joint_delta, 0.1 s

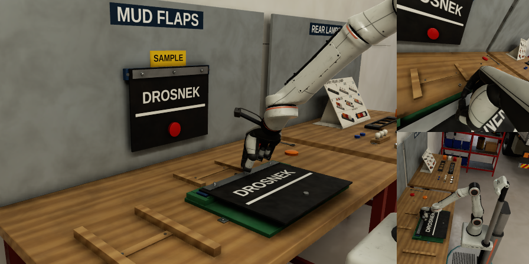R joints -1 8 127 -77 25 112, 625 -42 56, 23 15 -96, 64 -77 3, 0, tips 25 50 155, 26 78 157, 9 64 91, -14 60 81, -31 58 74. Torso joints 508. Base. Camera -71 893 460, 68 -70 -23, -72 -70 1

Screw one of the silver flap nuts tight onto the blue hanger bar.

R500504501486496517501t501505498i501495497m500500500r500500500l501500500 B500500500
